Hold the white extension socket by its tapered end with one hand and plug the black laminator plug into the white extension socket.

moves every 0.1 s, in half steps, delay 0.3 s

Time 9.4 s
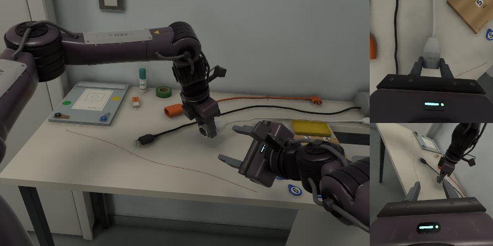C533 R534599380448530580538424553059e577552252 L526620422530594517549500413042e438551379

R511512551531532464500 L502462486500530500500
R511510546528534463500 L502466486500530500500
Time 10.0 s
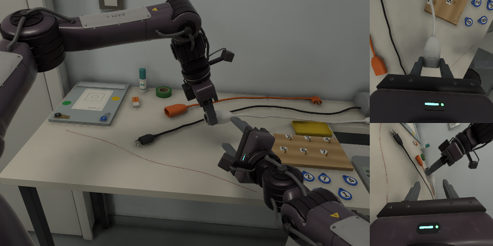C533 R537603396476510597515402514059e571563265 L527609420534594507519500402042e439546378

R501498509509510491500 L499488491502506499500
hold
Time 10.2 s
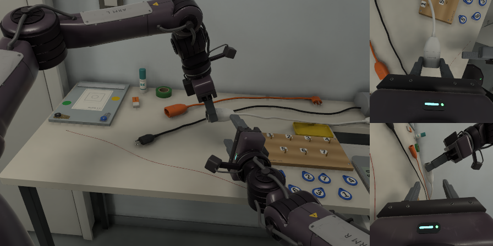C533 R538604401489503599504400504059e568564269 L528607419534594503510500400042e440545377

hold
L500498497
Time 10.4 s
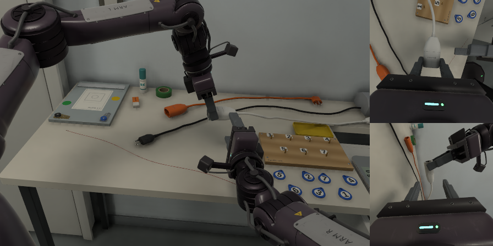C533 R538604403493500600500400500059e567566271 L528606418534594502507500400042e440544377

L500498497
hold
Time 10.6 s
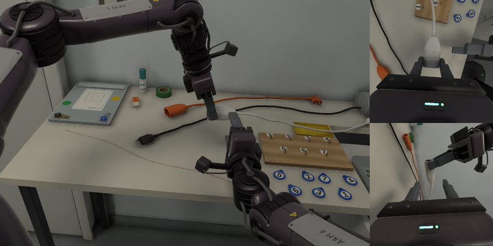C533 R538604403493500600500400500059e567566271 L528606418534594503507500400042e440544377

R500498500
R499498516499500498500
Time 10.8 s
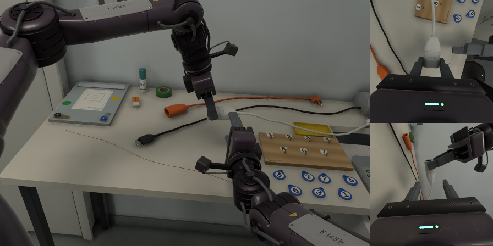C533 R538604403493500600501400500059e567566271 L528606418534594503507500400042e440544377

R500500534
R499502547
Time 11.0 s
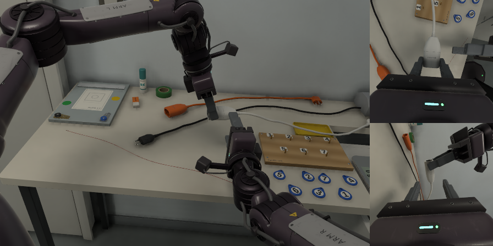C533 R538604403493500600501400500059e566566271 L528606418534594503507500400042e440544377

R498502553
R495498548
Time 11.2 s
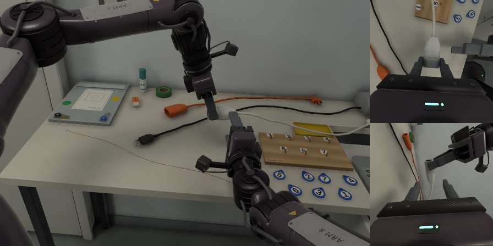C533 R538604407493500600500400500059e564567274 L528606418534594503507500400042e440544377

R496496540 L499496496500502500500
R497498527
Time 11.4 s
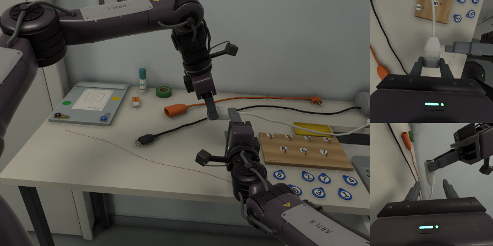C533 R538605412493501600500400501059e560570278 L528606418534594503507500400042e440544377

R498496518
L499498496
